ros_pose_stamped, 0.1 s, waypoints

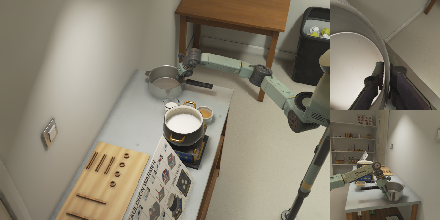R 936 -125 52, 44 -20 -88, -49 -87 -5, 4. Base. Camera 147 1339 1506, 36 -59 -72, -86 -51 -1
pose: {position: {x: 0.9358, y: -0.1250, z: 0.0516}, orientation: {x: 0.936, y: -0.249, z: 0.245, w: 0.041}}
gripper: {position: 0.0038}
base: {forward: 0.0000, left: 0.0000, turn_left: 0.000}

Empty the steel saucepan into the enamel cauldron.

pose: {position: {x: 0.9346, y: -0.1231, z: 0.0498}, orientation: {x: 0.936, y: -0.246, z: 0.248, w: 0.039}}
gripper: {position: 0.0000}
